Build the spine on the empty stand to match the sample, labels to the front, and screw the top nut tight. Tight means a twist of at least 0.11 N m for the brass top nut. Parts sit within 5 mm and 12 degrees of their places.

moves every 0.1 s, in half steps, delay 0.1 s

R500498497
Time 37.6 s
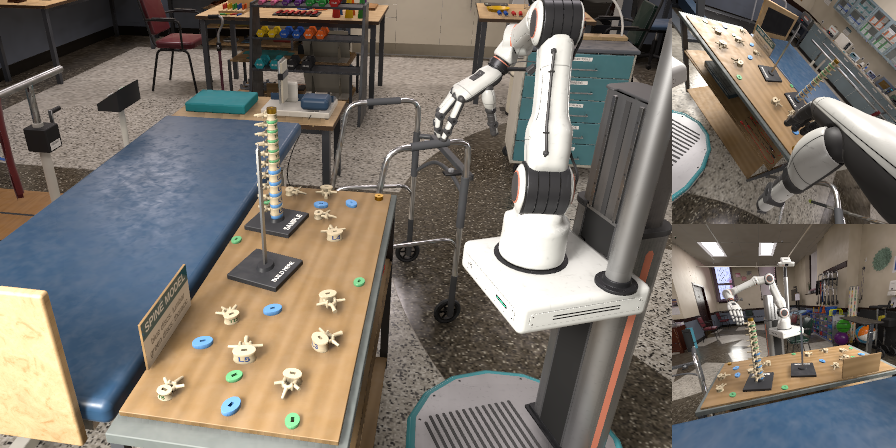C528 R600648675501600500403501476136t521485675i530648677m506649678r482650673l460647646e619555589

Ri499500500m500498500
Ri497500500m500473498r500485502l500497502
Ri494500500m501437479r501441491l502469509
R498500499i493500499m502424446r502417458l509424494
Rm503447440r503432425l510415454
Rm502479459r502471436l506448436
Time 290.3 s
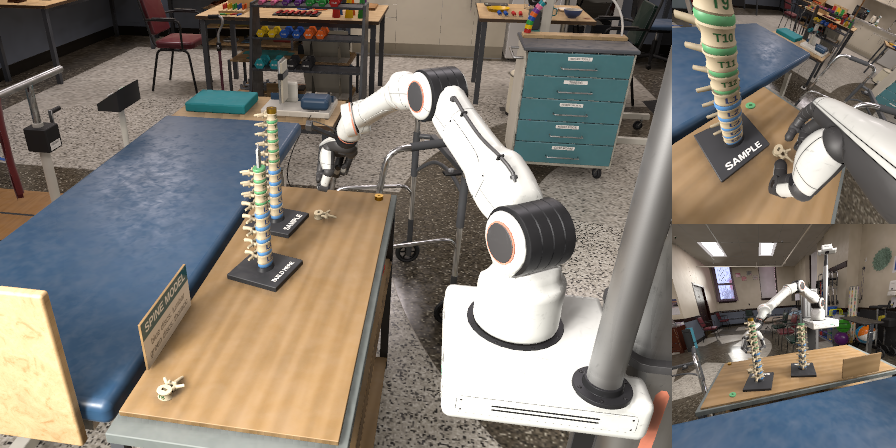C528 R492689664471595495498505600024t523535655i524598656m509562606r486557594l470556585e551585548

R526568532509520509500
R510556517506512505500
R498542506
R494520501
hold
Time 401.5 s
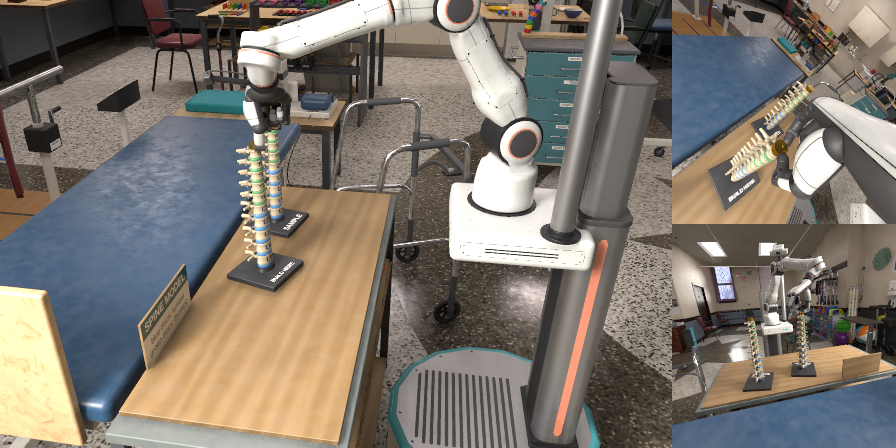C528 R453628596500600500494500600011t523543654i525587657m509564589r486561579l469560572e560544585

hold
Rt503504498i500500499
Ri500502500
Rt503504498i500502500
Rt503504498
Rt503505498
Rt502503498i499503500m500499502r501499501l500499501
Rt501496501i498509500m500499507r501498506l500497504
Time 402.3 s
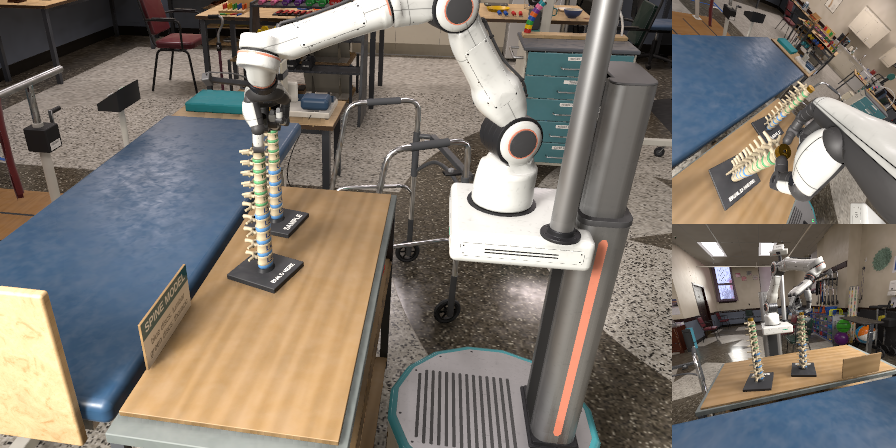C528 R453629596500600501494499600014t524541653i525589656m509564589r486561579l469560572e560545585

Rt501494502i499509500m500497511r500498505l501497508
Rt501493502m500498511r499498509l501499505
R503500502t500495501i500502500m499500508l501500502
Rt499499499m499501505r500499507l501500502
Rr500500503
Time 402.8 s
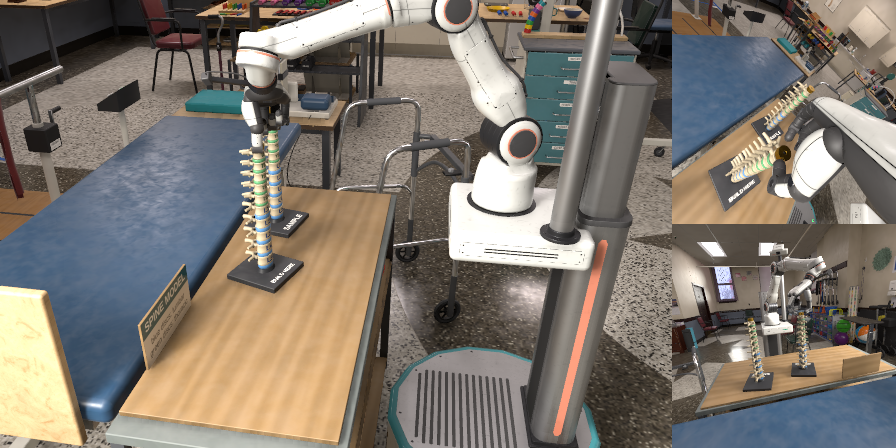C528 R453628597500600500494500600025t525533655i524598657m509562602r486558589l469557579e560545585

Rt499502500r500500503l500500502
Rl500500502
Rl500500502
Rl501500502
R504496501
R504484498l501499501
R505468494l501499501
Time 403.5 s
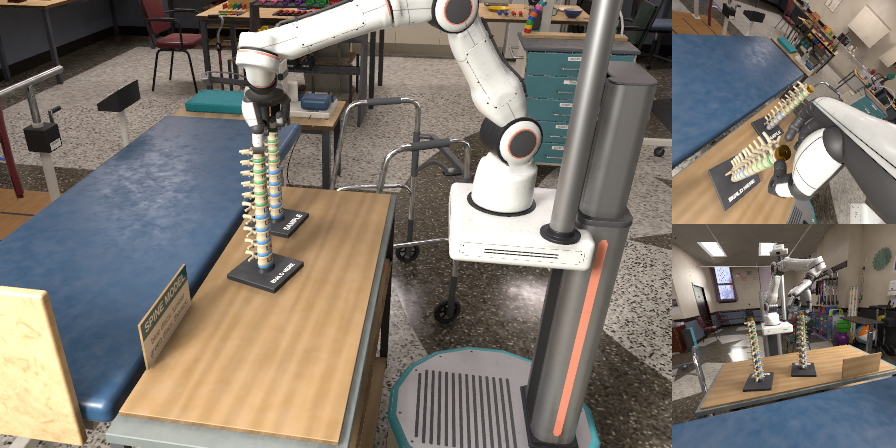C528 R453628596500600500494500600024t524535655i524598657m508562605r486557594l470556583e560545585

R511442495
R521424498l500500501
R542422501
R562432500
R579450501
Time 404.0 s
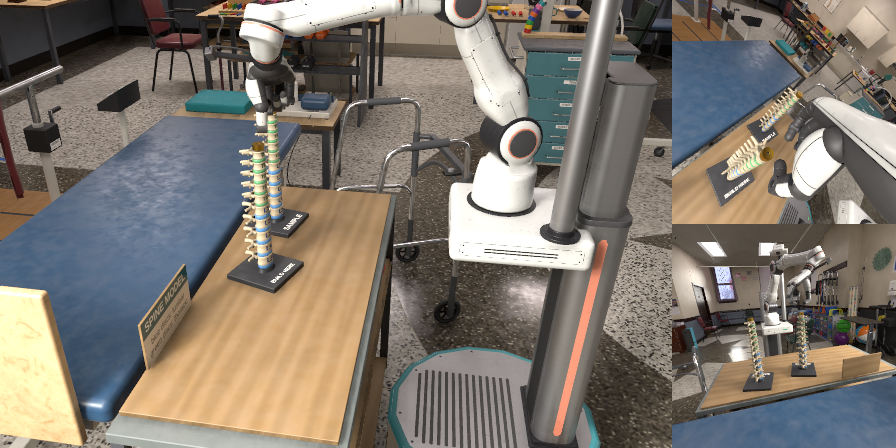C528 R458613595500600500494500600024t524535655i524598657m508562605r486557594l470556585e566541586

R589466500
R593480501
R588488502
R569496501
R547500500
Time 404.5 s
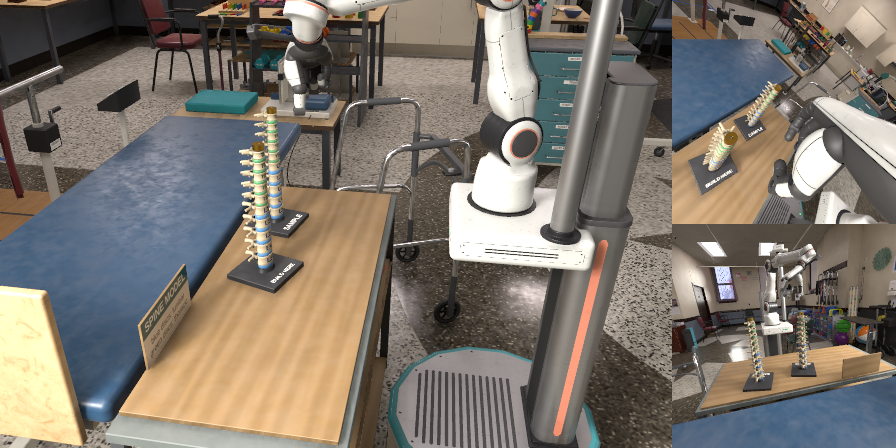C528 R480605595499600500494500600024t524535655i524598657m508562605r486557594l469556585e588533590

R523502502
hold
R502500501
hold
hold
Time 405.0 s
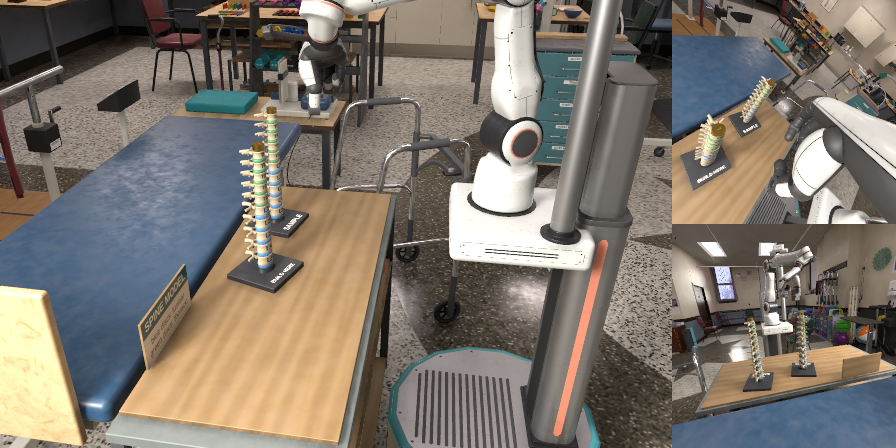C528 R486605595500600500494500600024t524535655i524598657m508562605r486557594l469556585e592533592

hold
hold
R502500501
hold
hold
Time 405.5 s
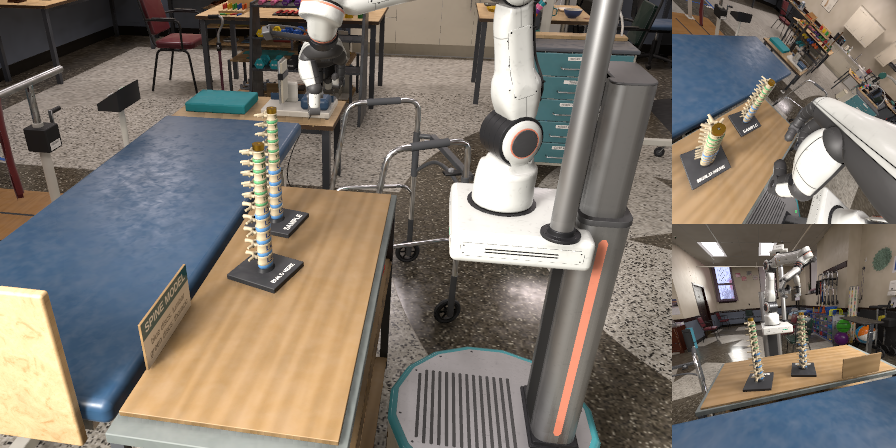C528 R486605594500600500494500600024t524535655i524598657m508562605r486557594l469556585e592533591

hold
hold
hold
hold
hold
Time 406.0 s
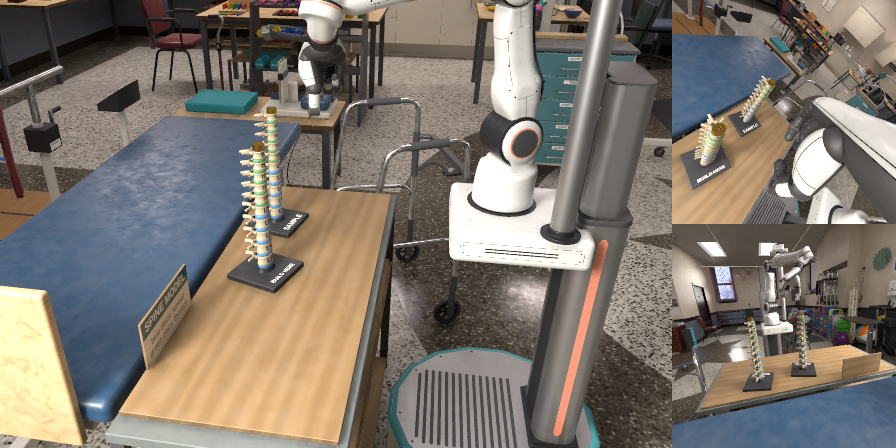C528 R486605594500600500494500600024t524535655i524598657m508562605r486557594l469556585e592533591

done
